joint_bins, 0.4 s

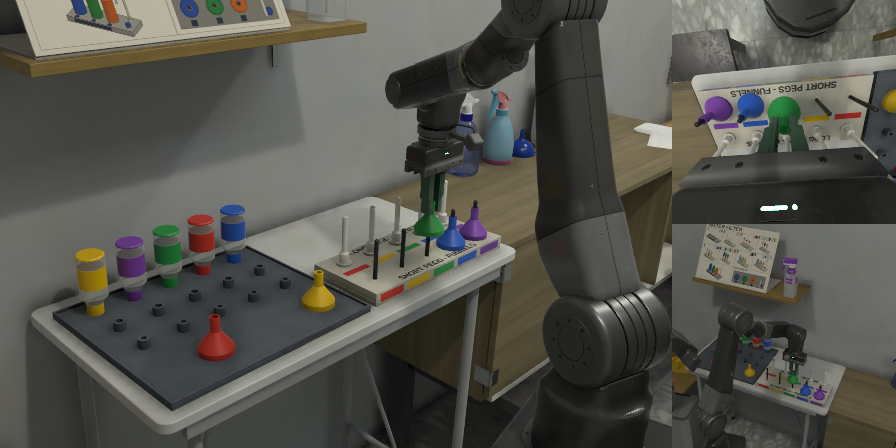R joints 27 30 83 0 67 -16, 461 -281 128, 0 0 -100, 20 98 0, 15. Torso joints 308. Base. Camera -124 902 641, 51 -76 -39, -82 -57 2

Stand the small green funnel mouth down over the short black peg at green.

128 139 138 128 107 128 30 128 128 128 128
